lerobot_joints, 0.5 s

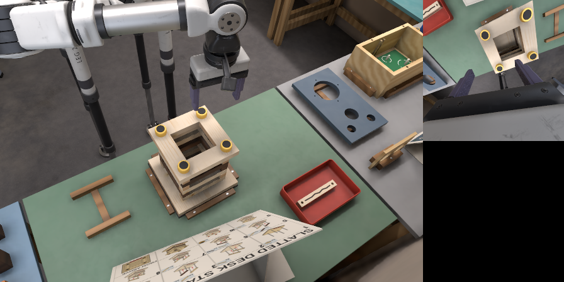R joints 61 113 -70 121 -60 94 77, 602 47 311, 0 0 -100, -18 -98 0, 90. Torso joints 660. Base. Camera 980 -242 841, -45 34 -83, 53 84 6
{"j1.pos": 60.5, "j2.pos": 112.9, "j3.pos": -69.8, "j4.pos": 121.4, "j5.pos": -60.0, "j6.pos": 93.8, "j7.pos": 76.7, "grip.pos": 82, "t1.pos": 660.3, "forward.pos": 0.0, "left.pos": 0.0, "turn_left.pos": 0.0}

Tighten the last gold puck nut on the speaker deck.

{"j1.pos": 62.2, "j2.pos": 113.6, "j3.pos": -67.1, "j4.pos": 123.7, "j5.pos": -57.7, "j6.pos": 94.3, "j7.pos": 78.1, "grip.pos": 82, "t1.pos": 660.3, "forward.pos": 0.1, "left.pos": 0.0, "turn_left.pos": 0.0}
